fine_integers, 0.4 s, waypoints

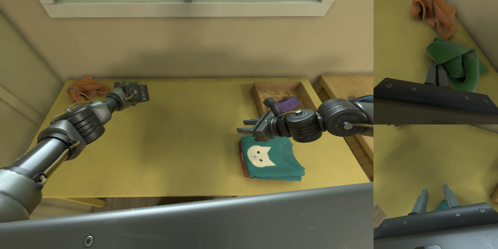R 428 -263 952, 50 45 -74, 67 -74 0, 38. L 732 285 827, 44 65 -62, 83 -56 0, 4. Base. Head -6 57. Camera 120 -7 1484, 54 -5 -84, -10 -100 0
42773,-26293,95151,-25350,-9753,-9753,3813,73195,28522,82738,-22152,-11716,-10810,382,0,0,0,-998,10011

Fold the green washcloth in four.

42767,-26280,95156,-25350,-9754,-9753,3813,72729,28497,84657,-22936,-10856,-11011,178,0,0,-2,-976,9996
